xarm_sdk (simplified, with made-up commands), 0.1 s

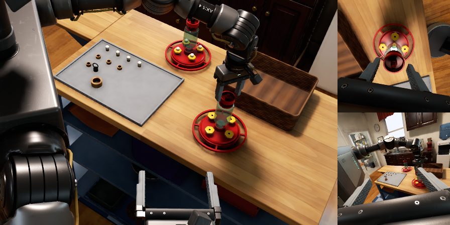R 301 -305 1377, 30 95 -7, 95 -30 -1, 110. L 665 118 1079, 0 0 -100, -100 -9 0, 64. Camera 117 -651 1985, 28 61 -74, 94 -33 7
right.set_servo_cartesian([301.0, -305.2, 1376.6, -171.2, -86.0, 63.6])
right.set_gripper_position(850)
left.set_servo_cartesian([665.3, 117.7, 1079.2, -179.8, 0.2, -84.7])
left.set_gripper_position(493)

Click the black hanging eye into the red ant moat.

right.set_servo_cartesian([300.7, -304.9, 1376.6, -171.5, -85.9, 63.8])
left.set_servo_cartesian([640.5, 148.6, 1100.1, -178.6, -1.4, -81.7])
left.set_gripper_position(470)
